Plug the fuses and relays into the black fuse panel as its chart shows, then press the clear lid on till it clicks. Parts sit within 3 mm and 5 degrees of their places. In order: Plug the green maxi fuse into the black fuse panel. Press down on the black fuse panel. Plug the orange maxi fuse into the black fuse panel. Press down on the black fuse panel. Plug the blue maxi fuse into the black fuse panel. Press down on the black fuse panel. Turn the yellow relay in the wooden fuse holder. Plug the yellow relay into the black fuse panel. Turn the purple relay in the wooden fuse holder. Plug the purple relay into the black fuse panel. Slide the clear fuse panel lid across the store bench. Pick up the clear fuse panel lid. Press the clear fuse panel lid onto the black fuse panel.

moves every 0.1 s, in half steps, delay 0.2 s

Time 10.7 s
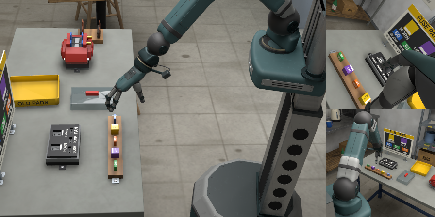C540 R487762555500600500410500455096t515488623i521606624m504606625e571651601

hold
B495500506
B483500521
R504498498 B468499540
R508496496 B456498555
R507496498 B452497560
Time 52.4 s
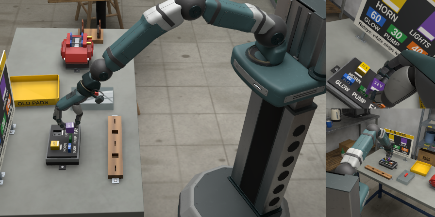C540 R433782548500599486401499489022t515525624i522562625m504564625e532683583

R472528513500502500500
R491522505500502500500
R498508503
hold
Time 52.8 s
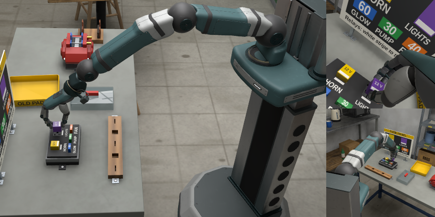C540 R425787551500599487400499491022t515525624i522562625m504564625e528693585

hold
R500502500498502503500
R502504501496502505500
R502508501497504507500
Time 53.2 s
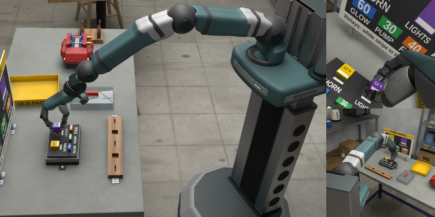C540 R425787552499599486400498492022t515525624i522562625m504564625e528693585

R500510503495504506500
R500514500
R500514500499500502500
R500516500
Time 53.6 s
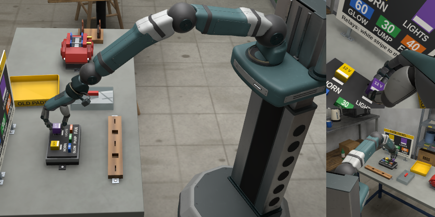C540 R425789552495598483400494494022t515525624i522562625m504564625e529692585

R500514500t504524493i498482494m501494498
R500510500
hold
hold
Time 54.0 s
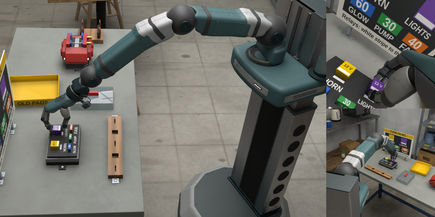C540 R425791552494598483400493494022t516525624i521562626m504564624e528694585

hold
R502516501t504534487i499475489m500491497
R502526501t505541482i499471486m500488496
R504536501t505543480i499469485m500487495
R503546502
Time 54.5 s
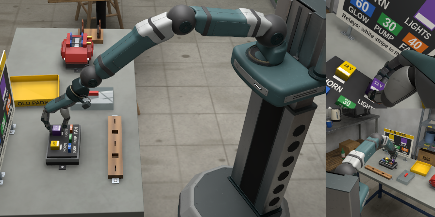C540 R425791552493598483400492494022t516526624i519562626m504563624e528695585

R503552502i499470486m501486494
R504552501
R504552501
R504550501
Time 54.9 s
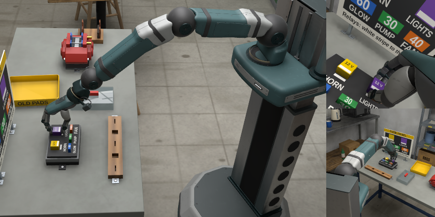C540 R425793552493598483401492494021t516526624i522562626m504563625e528697585

R504536501
R502520501
R500506500
R500494500
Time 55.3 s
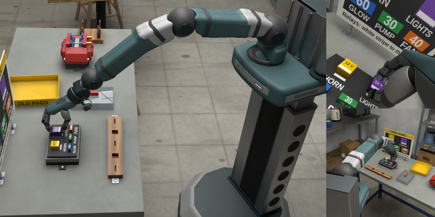C540 R425793552493598483400492494021t516527624i522562626m505563625e528696585

R500492500500500500500
R500492500
hold
hold
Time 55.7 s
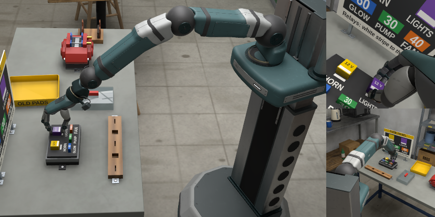C540 R425792552494598483400493494021t516526624i522562626m505563625e528695585

R500496500t502523493i499484494m500493497
R500494500t500501500i500500501m500500501
R500480500503496500500t500498500i500502500m500502500
R503460500508490499500t500497500i500504500m500504500
R511444506512486497500t500494499i500510498m500509499
R526444518514486496500t499496500i499509499m499507500
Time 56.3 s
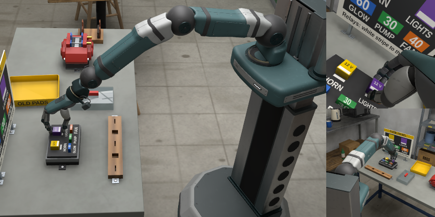C540 R425790552495599484401493492026t516523624i522564626m505565626e529692585

R548462539511490496500t499499500i499505499
R572484555508496496500
R586498566508498496500
R587504570508500496500
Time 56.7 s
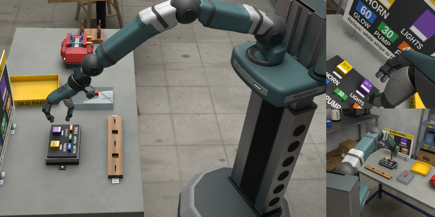C540 R432780557497600493401496484037t515520624i521573625m504572625e533678588

R586508569
R584510567505502497500
R583512566505504497500
R580514564502506497500
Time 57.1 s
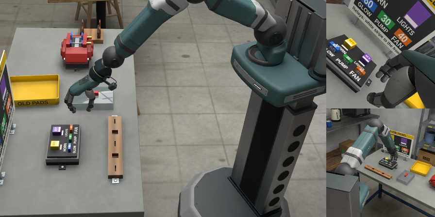C540 R448781570498600497401498484036t515521624i521572625m504572625e538667592

R577516564502506497500
R571518559502506497500
R557516548501506498500
R539512534501506498500
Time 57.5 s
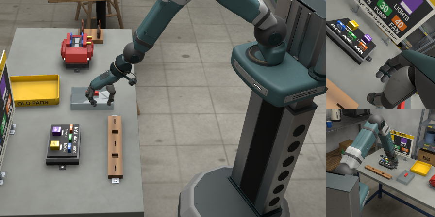C540 R464783583499600499401499487036t515521624i521572625m504572625e542659597

R521508519
hold
R502500501500500500500
R500500500
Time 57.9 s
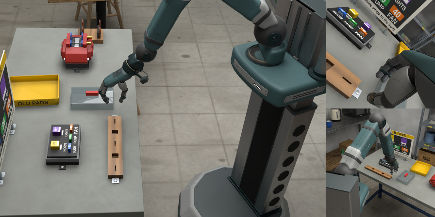C540 R473786590500600500400500491036t515521624i521572625m504572625e544656600

hold
R499502502t500504500i500496500m500497500
R500518500t501511498i500495499m500496499
R500536500t500503500i500497500m500497500
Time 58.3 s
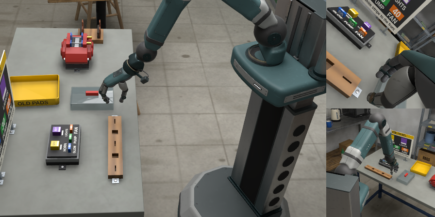C540 R473786590500600500400500491035t515522624i521572625m504572625e544656600

R502550501t501512498i500493499m500496499
R498550506500502500500t499497501i500502501m500501500
R501536518500504500500t500509498i500495499m500496499
R502518532500506500500t499494502i500503501m500501501
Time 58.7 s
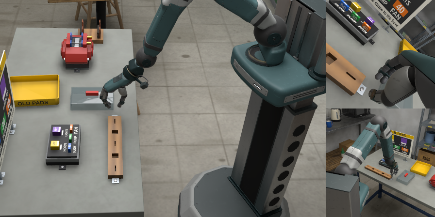C540 R473795591500600500400500492020t516531623i521566625m504568625e539663600

R508506547500510500500t500495501
R515500558500512500500
R517500562500514500500t500497500m500502500
R514500565500514500500
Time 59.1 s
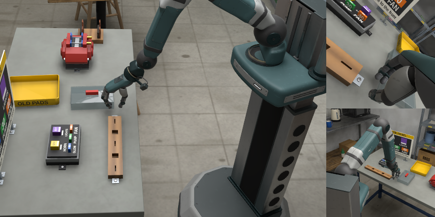C540 R474797597500600500400500497026t515527624i521568625m504568625e538664603

R510500567500514500500
R505500568500514500500m499500500
R497500567500514500500
R493500566500512500500
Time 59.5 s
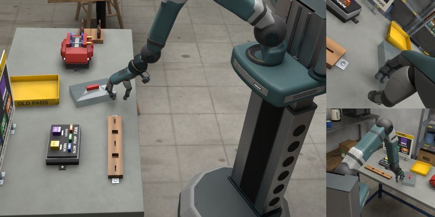C540 R477797610500600500400500507029t515525624i521568625m505569625e539663610

R490500567501512498500
R487500564500512500500
R485500557500512500500
R483502550500510500500
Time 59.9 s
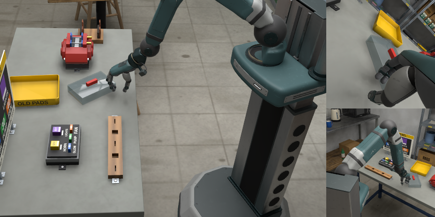C540 R475797625500600500401500517028t515525624i521568625m504569625e539664618

R482500545500508500500m501500500
R482500542500506500500
R482502539500506500500
R481502536500506500500
